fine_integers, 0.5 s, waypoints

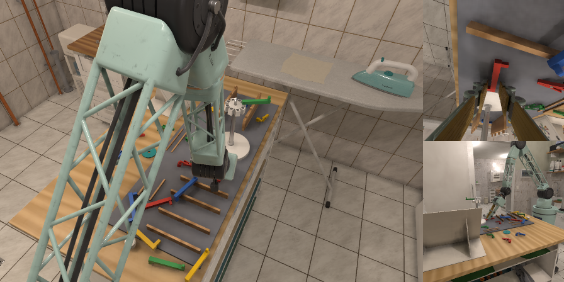R 770 -144 880, 64 0 -77, 1 100 0, 29. Base. Camera 70 -247 1726, 68 15 -72, 24 -97 3
77012,-14419,87990,86,24420,-31,2907,0,0,0

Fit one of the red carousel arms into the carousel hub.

76998,-14417,87921,85,24413,-33,5,8,-1,0
